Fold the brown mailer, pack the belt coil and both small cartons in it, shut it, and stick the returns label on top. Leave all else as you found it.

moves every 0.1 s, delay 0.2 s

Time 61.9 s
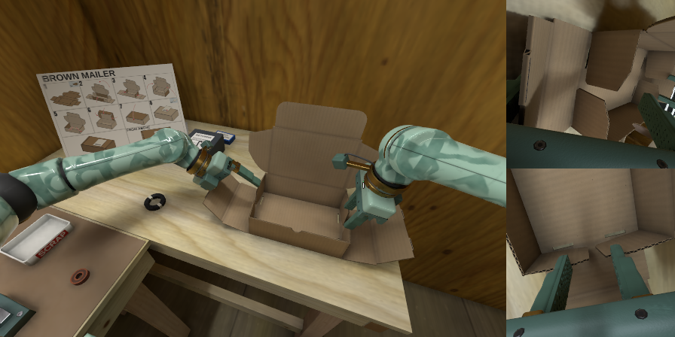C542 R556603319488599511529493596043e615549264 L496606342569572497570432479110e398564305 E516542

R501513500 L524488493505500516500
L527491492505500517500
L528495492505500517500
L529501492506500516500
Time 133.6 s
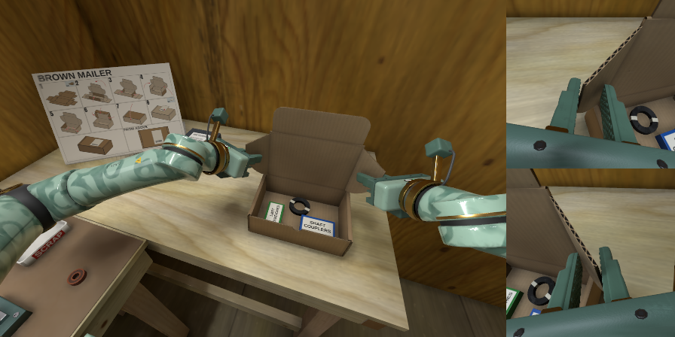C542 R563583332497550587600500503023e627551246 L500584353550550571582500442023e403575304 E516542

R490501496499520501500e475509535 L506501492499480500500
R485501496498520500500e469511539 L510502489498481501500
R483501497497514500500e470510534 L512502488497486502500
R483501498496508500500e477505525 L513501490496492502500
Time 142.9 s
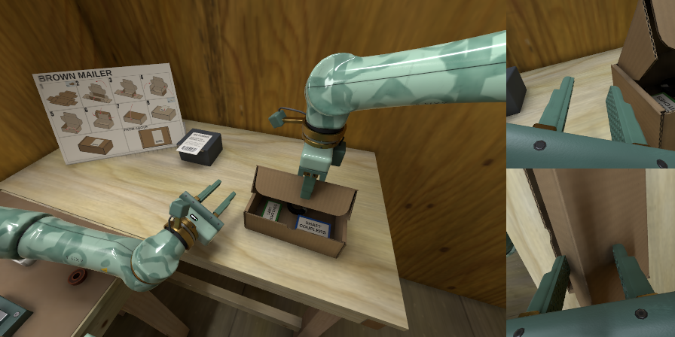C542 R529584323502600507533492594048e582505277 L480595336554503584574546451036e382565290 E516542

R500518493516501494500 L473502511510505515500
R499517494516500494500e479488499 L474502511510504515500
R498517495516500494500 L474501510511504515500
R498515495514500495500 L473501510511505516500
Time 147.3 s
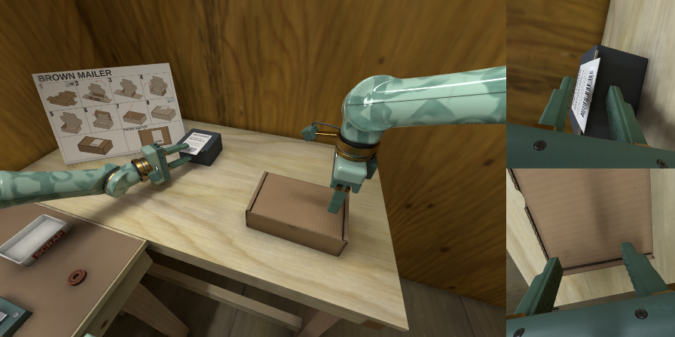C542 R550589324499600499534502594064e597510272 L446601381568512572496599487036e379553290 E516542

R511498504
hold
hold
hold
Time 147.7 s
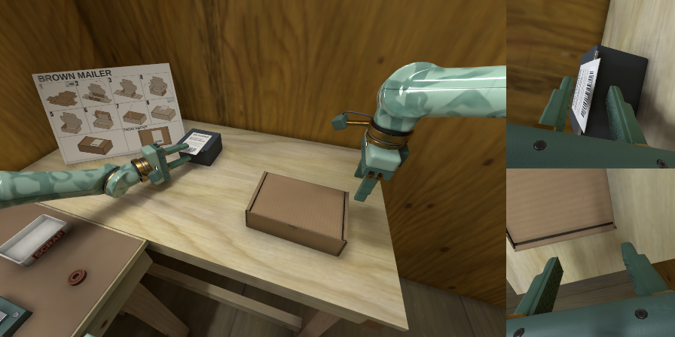C542 R560587328499600500534500594064e600512271 L446601381568512572496599487036e379553290 E516542

hold
L500499500
L500498500
hold
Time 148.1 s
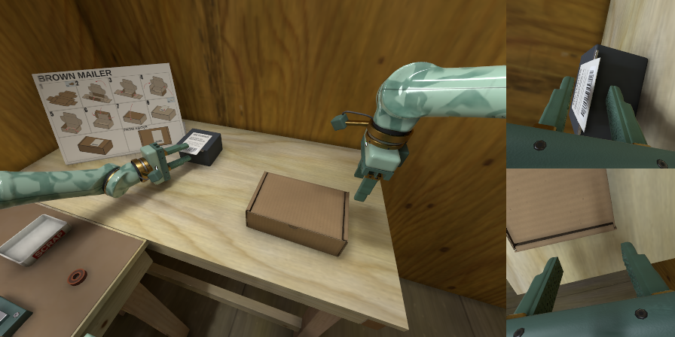C542 R560587327500600500534500594064e600512271 L446601381568512572496599487036e379553290 E516542

L500499499
hold
hold
R500499500500500500460 L500499499500500500464
R500499500500500500460
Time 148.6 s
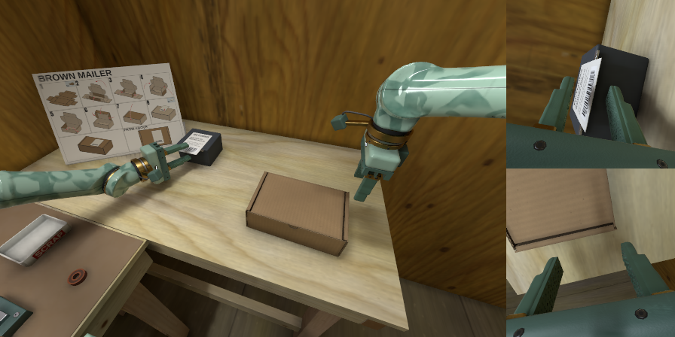C542 R560587328500600500534500594064e600512271 L446601381568512572496599487036e379553290 E516542

R500500499500500500460
R500500499500500500475 L500500500
hold
hold
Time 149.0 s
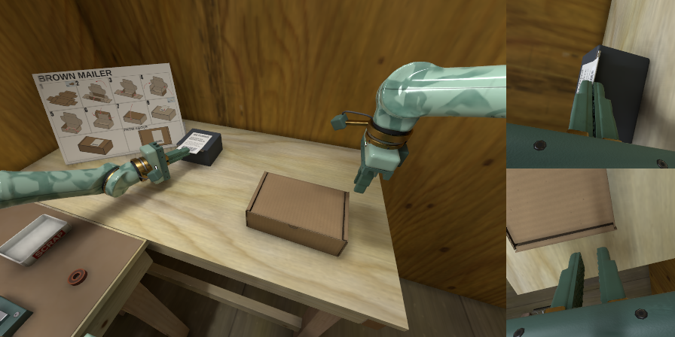C542 R560587328500600500534500594000e600512271 L446600381568512572496599488000e379553290 E516542

hold
hold
L499497497
L498490492
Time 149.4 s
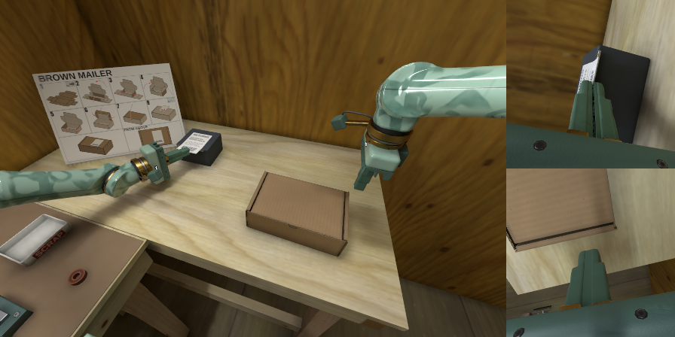C542 R560587328500600500534500594000e600512271 L446600381568512572496599488000e379553290 E516542

L494480481
L490471467
L496470461
L508475462500501500500
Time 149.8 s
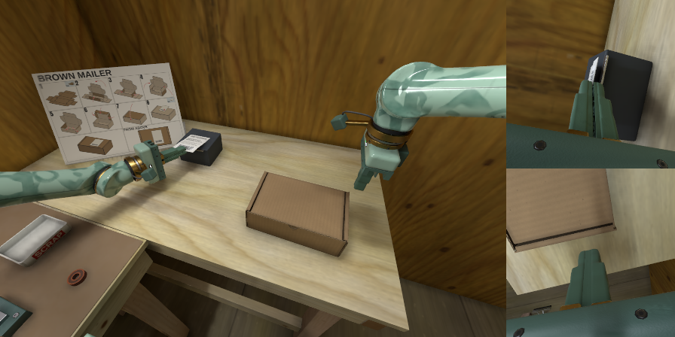C542 R560587328500600500534500594000e600512271 L443592371568513573496599487000e373549282 E516542

L525483470
L542491477499502500500
L553495480
L556496481499502500500
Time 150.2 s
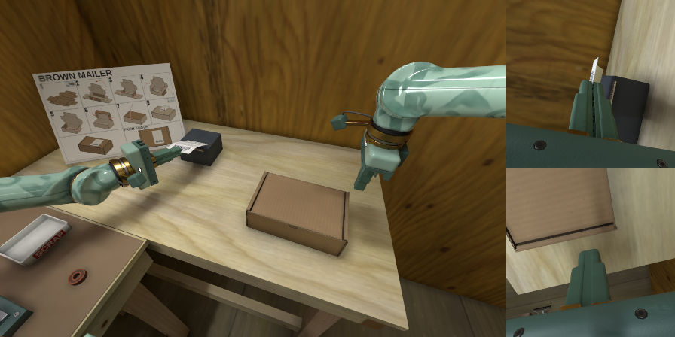C542 R560587328500600500534500594000e600512271 L455586360569513571496599486000e370546276 E516542

L556497482e517508530
L556497482499502501500
L555498482
L554499480
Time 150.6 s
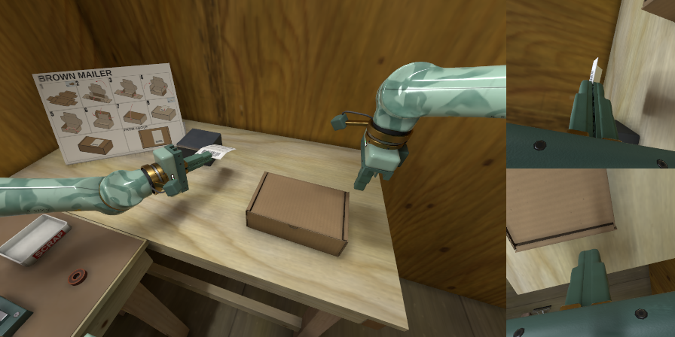C542 R560587328500600500534500594000e600512271 L476584354570514570495599485000e377550288 E516542

L553499478499501500500e535512536
L552499476e539512535
L550501473e542515532
L548503469
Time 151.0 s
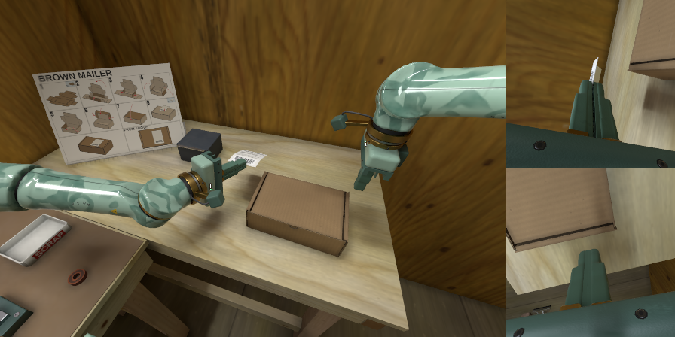C542 R560587328500600500534500594000e600512271 L501584344571515569494599484000e391555303 E516542

L547503466
L546504465e552528518
L544507466e552528513
L540511469
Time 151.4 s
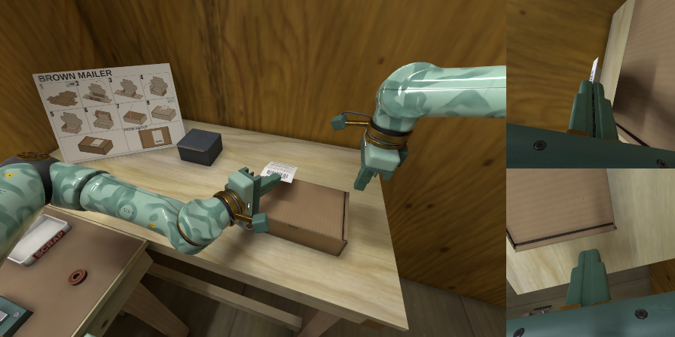C542 R560587328500600500534500594000e600512271 L519586332571515569494599484000e411565313 E516542

L529510476
L513505488
hold
hold
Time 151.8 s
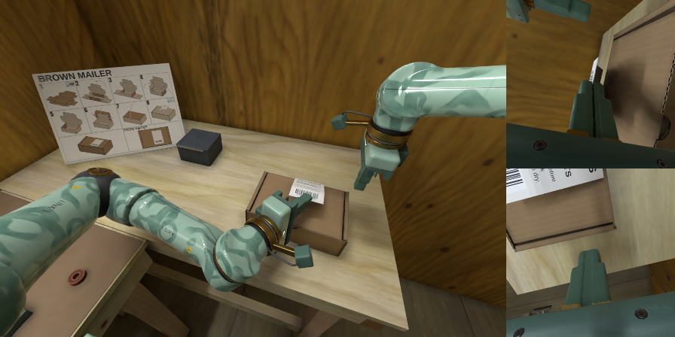C542 R560587328500600500534500594000e599512271 L531590322571515569494599484000e426574313 E516542

L500500500
R491501503 L501501499
R473504510 L502502496499501500500
R459507515 L501504496
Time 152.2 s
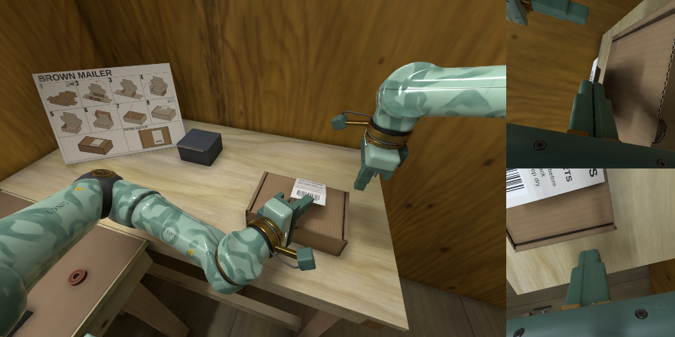C542 R559587328500600500534500594000e598512272 L531590322571515569494599484000e426575313 E516542

R454508516e461504522 L499506497
R460511514e465506518 L498509496
R469519510501500500500e474514516 L498512492
R481523506e486517510 L498511492
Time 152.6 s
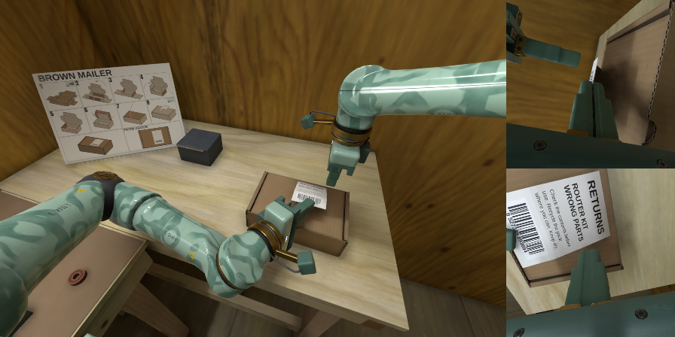C542 R542591334500600499534501594000e584514280 L531593321572516568494598483000e426576312 E516542

R492524503e493515507
R499519501
R500515500
R500510499
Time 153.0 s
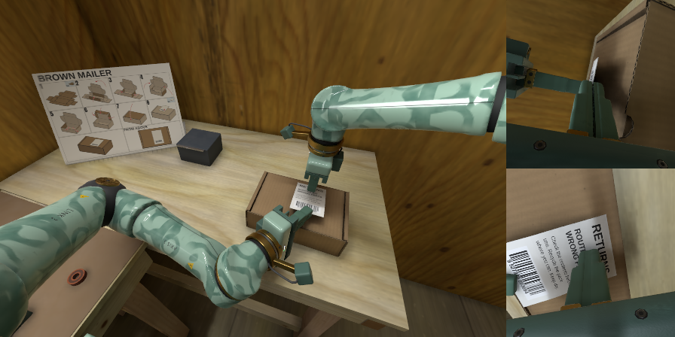C542 R537600336500600500535500594000e580520283 L530595319572516568494598483000e426578311 E516542

hold
hold
L500499499500500500516
hold
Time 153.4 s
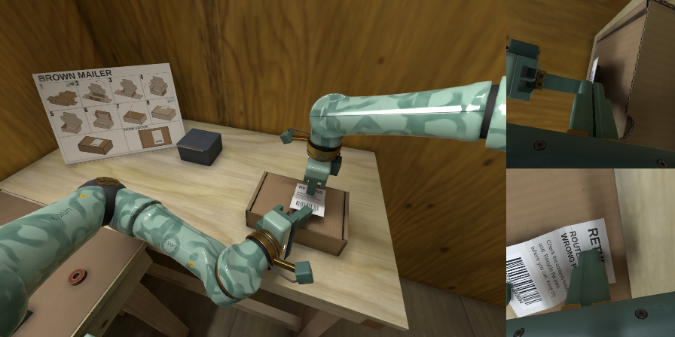C542 R537602336500600500535500594000e580521284 L530595319572516568494598483000e426578312 E516542

L500500500
hold
L498500499
L490497491
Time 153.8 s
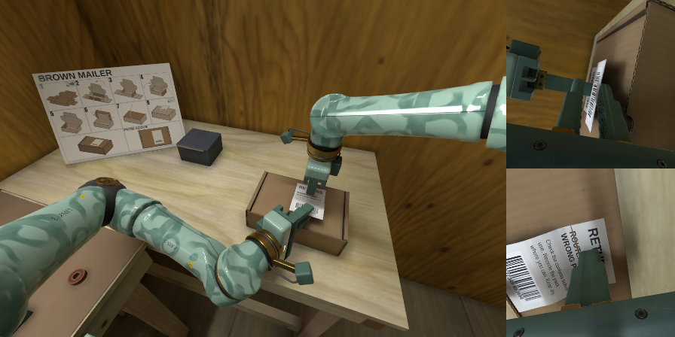C542 R537602336500600501535499594000e580521284 L530595319572516568494598484016e426578312 E516542

L478495486e483499495
L465494496e466487496
R502503500 L457494516e451473496
R501494498 L455494529e446464493
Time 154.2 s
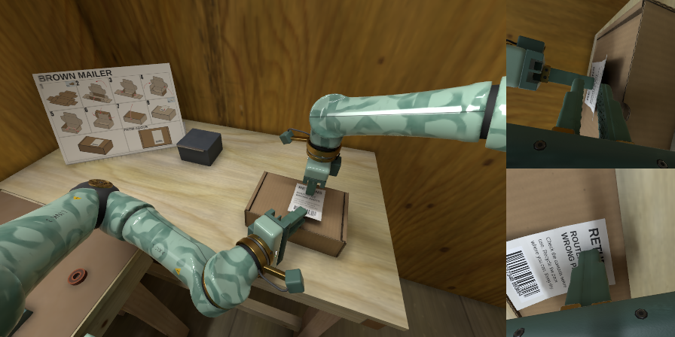C542 R537602336500600500535500594000e580522284 L522594316572516568494598483016e419577311 E516542

R499485494 L457493534498500501500
R494487484 L462491537496500502500
R491497474 L466490539495500502500
R493510479 L467490543494500502500
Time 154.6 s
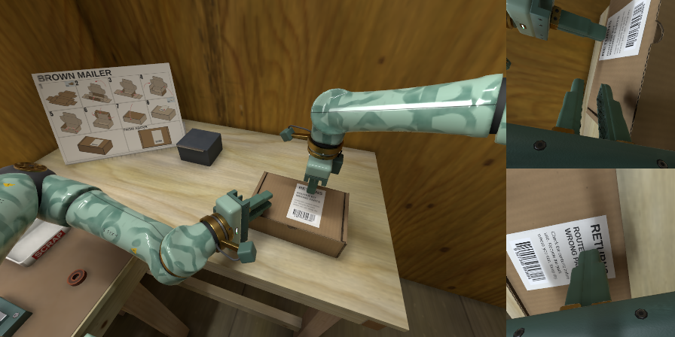C542 R536598333500600500534500594000e581518283 L505591329572519567493598480016e397561306 E516542

R497517490 L469491544493500503500
R499514497 L469491545493500503500e479472485
R500504498 L471492541494500503500e484475488
R499495496 L480495526496500502500
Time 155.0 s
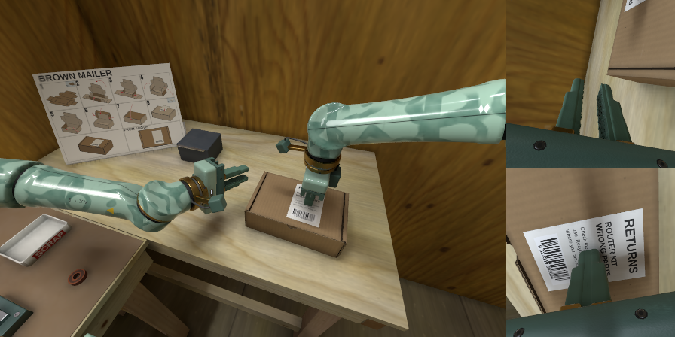C542 R534602328500600501535499594000e582518282 L491587347571527565489595472016e385549299 E516542

R497487491
R494488483e501484494 L500499500
R491497476
R493509480
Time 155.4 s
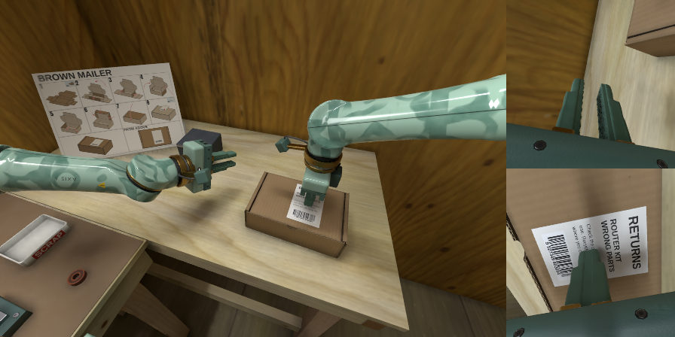C542 R532599323500600500535500594000e583515281 L486586354570531564488594468016e383545297 E516542

R496516490
R499512497
hold
hold
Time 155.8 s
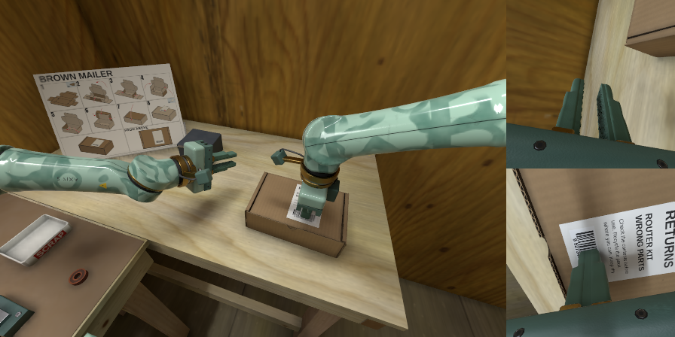C542 R531603319500600500535500594000e582515281 L486586354570531564488594468016e383545297 E516542

hold
R502485498500500500540 L500500500500500500540
R506468497500500500540 L500500500500500500540
R518462497500500500540 L500499499500500500540
R531470494499500500540 L500499499500500500540
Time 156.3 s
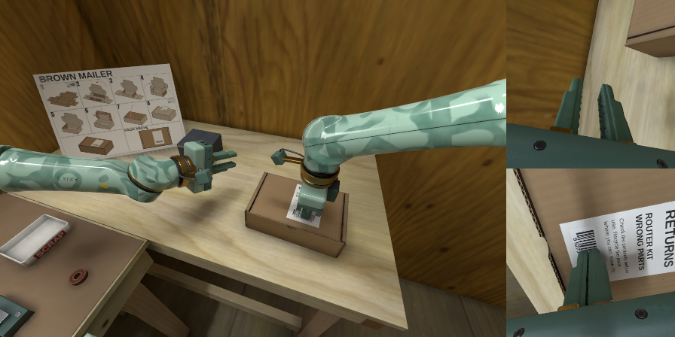C542 R532597318500600501535499594040e584511279 L486587354570531564488594468056e383545297 E516542

R540477493499500500540e529487478 L501499499500500500540
R545480492500500500529 L501499500500500500521
R546481491
R546481491
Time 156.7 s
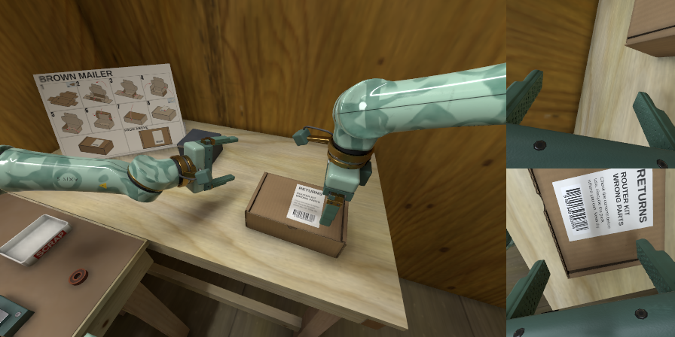C542 R544587316500600500535500594108e596505269 L486586354570531564488594468109e383545297 E516542

R547482491 L500500499
R544483492499500499500
R528489494
hold
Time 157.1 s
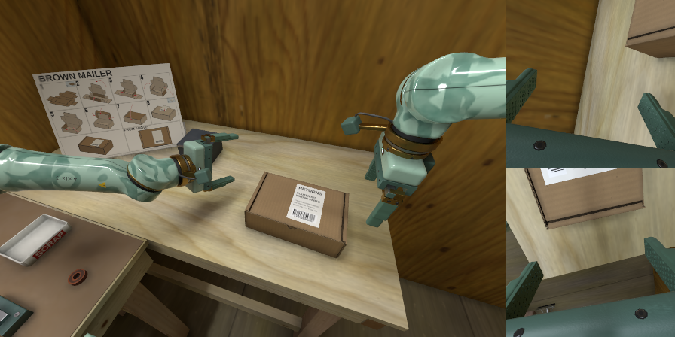C542 R563579313499600501535499594110e609504258 L486586354570531564488594468110e383545297 E516542

hold
hold
hold
hold
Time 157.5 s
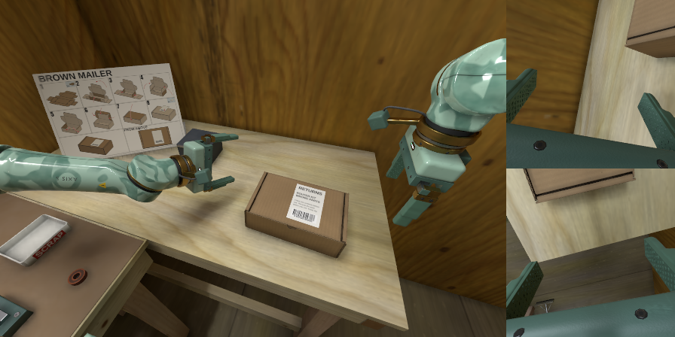C542 R568577312500600500534500594110e610504256 L486586354570531564488594468110e383545297 E516542

hold
R500499500
hold
hold
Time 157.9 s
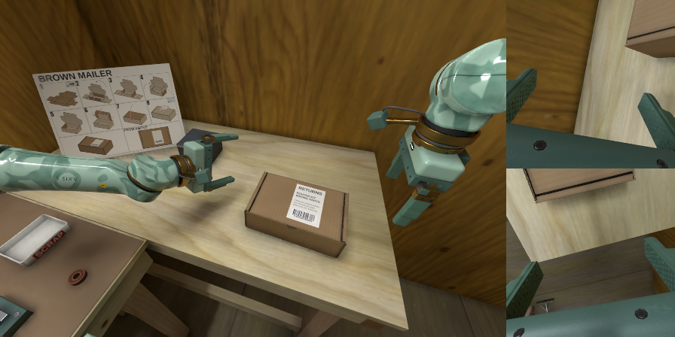C542 R568577312500600500534500594110e610504256 L486586354570531564488594468110e383545297 E516542

hold
hold
hold
hold
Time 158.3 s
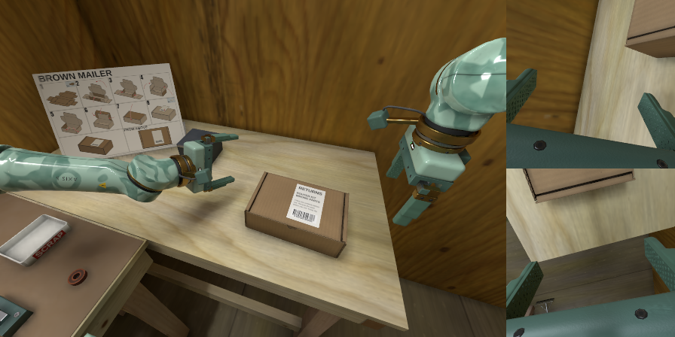C542 R568577312500600500534500594110e610504256 L486586354570531564488594468110e383545297 E516542

hold
hold
hold
hold
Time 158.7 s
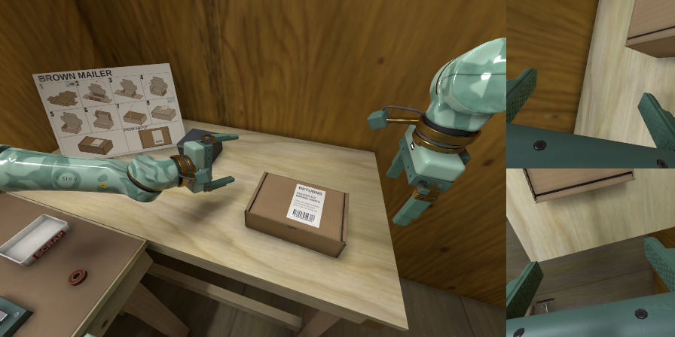C542 R568577312500600500534500594110e610504256 L486586354570531564488594468110e383545297 E516542

done
